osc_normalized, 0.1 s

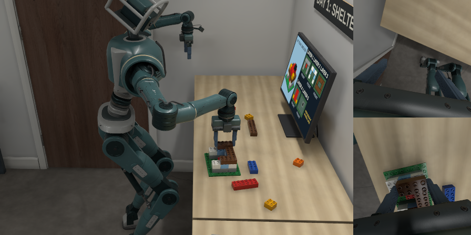R 368 -383 74, 0 0 -100, 100 -8 0, 63. L 332 398 202, 1 0 -100, 0 -100 0, 110. Base. Camera 3 -1720 934, 11 87 -47, 99 -13 -1

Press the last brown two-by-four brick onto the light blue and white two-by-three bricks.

[0.000, -0.001, -0.022, 0.000, 0.000, 0.000, 0.04, 0.000, 0.000, 0.000, 0.000, 0.000, 0.000, -1.00, 0.000, 0.000, 0.000]
